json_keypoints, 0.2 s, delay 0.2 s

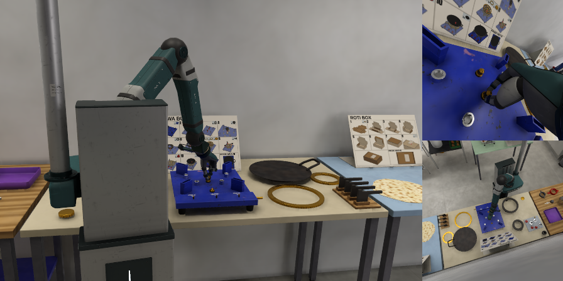R 350 -390 885, 0 0 -100, 57 -82 0, 2, tips 12 34 124, 18 58 126, 6 45 69. Base. Camera -1115 62 1464, 92 -29 -26, -29 -96 3
{"arm": {"points": [349.9, -389.4, 1005.1, 343.7, -380.7, 885.0, 356.5, -399.0, 885.1], "thumb": [12.4, 34.2, 124.0], "index": [18.0, 57.6, 125.8], "middle": [6.1, 45.4, 69.0]}, "base": [0.0, 0.0, 0.000]}

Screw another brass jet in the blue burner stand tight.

{"arm": {"points": [349.3, -389.4, 1005.1, 341.5, -378.6, 885.0, 357.2, -401.0, 885.1], "thumb": [17.2, 29.7, 124.2], "index": [15.2, 61.7, 125.9], "middle": [6.1, 45.3, 68.1]}}
